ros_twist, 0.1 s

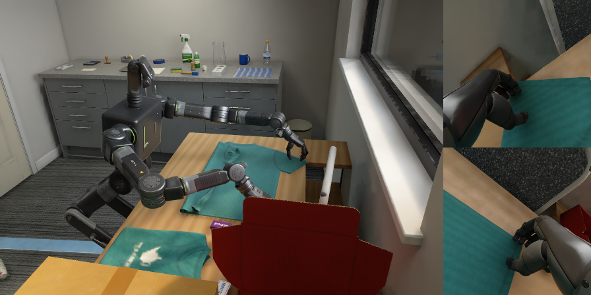R 667 -245 24, 0 0 -100, 100 0 0, 35, tips 15 21 124, 21 72 126, 4 72 125, -12 72 122, -28 74 109. L 775 257 24, 0 0 -100, -100 0 0, 40, tips 15 -19 124, 21 -74 125, 4 -75 125, -12 -75 122, -28 -77 109. Base. Camera 806 -1338 879, -23 86 -45, 97 24 -4

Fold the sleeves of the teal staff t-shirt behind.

right_twist: {linear: {x: 0.000, y: 0.001, z: -0.020}, angular: {x: 0.00, y: 0.00, z: 0.00}}
right_gripper: {position: 0.036}
right_thumb: {thumb_x: 0.000, thumb_y: 0.000, thumb_z: 0.000}
right_index: {index_x: 0.000, index_y: 0.000, index_z: 0.000}
right_middle: {middle_x: 0.000, middle_y: 0.000, middle_z: 0.000}
right_ring: {ring_x: 0.000, ring_y: 0.000, ring_z: 0.000}
right_little: {little_x: 0.000, little_y: 0.000, little_z: 0.000}
left_twist: {linear: {x: 0.001, y: 0.004, z: -0.021}, angular: {x: 0.00, y: 0.00, z: 0.00}}
left_gripper: {position: 0.040}
left_thumb: {thumb_x: 0.000, thumb_y: 0.000, thumb_z: 0.000}
left_index: {index_x: 0.000, index_y: 0.000, index_z: 0.000}
left_middle: {middle_x: 0.000, middle_y: 0.000, middle_z: 0.000}
left_ring: {ring_x: 0.000, ring_y: 0.000, ring_z: 0.000}
left_little: {little_x: 0.000, little_y: 0.000, little_z: 0.000}
cmd_vel: {linear: {x: 0.000, y: 0.000}, angular: {z: 0.00}}
